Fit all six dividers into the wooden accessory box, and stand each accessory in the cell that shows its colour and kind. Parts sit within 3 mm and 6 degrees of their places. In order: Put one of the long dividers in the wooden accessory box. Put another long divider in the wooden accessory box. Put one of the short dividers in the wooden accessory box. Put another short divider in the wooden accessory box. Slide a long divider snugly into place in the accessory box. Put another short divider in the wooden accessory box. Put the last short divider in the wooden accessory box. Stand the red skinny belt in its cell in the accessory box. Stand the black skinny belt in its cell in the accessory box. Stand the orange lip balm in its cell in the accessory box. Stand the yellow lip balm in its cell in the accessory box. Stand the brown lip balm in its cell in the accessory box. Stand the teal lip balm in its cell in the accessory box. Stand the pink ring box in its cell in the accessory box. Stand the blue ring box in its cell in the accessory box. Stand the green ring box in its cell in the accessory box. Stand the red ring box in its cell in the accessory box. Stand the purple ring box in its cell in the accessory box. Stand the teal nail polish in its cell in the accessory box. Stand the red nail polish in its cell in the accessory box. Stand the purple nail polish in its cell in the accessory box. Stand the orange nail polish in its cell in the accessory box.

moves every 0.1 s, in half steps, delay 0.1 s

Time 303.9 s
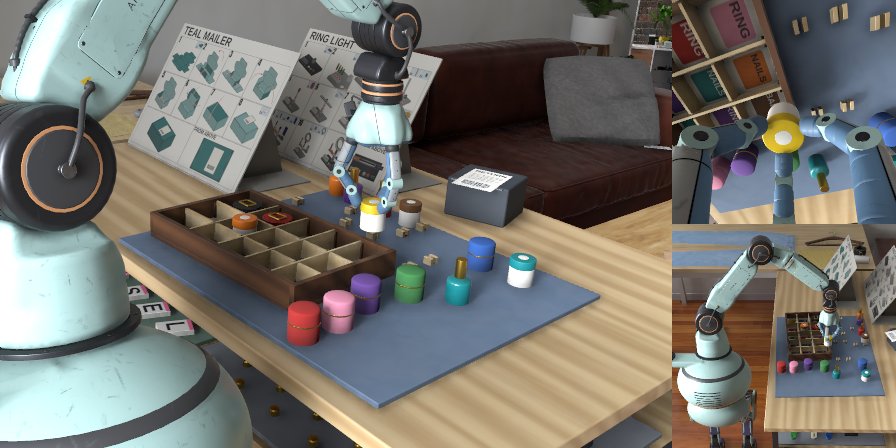C521 R518598536501600499600499494033t500475646i521512646m479512646e463488490

R393490527500506502500
R391494527500506502500
R393496527500506502500t500512496i485491493
R393498527500506502500t500513495i484490492m517490492
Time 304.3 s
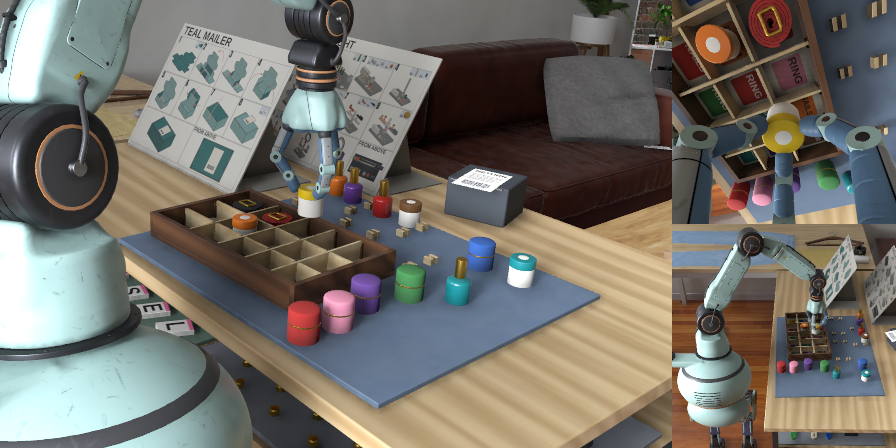C521 R495596542501600498599499490033t500475646i521512646m479512646e450482489

R393502527500508502500
R393506527502508500500
R393508527502506500500i484491492m516490492
R395510526500506502500m515490493
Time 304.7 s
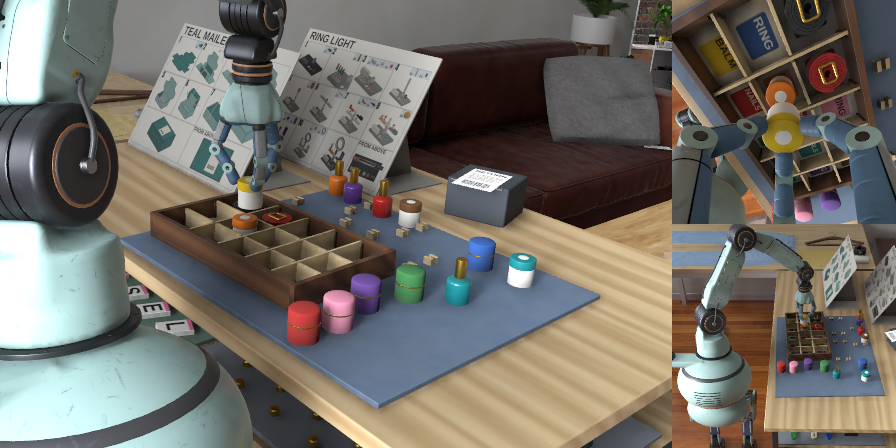C521 R471596548501600499599498484033t500475646i522512646m480512646e438480488

R401514527500506502500
R416520523500506502500
R437522515t500512495i485491493
R464520509
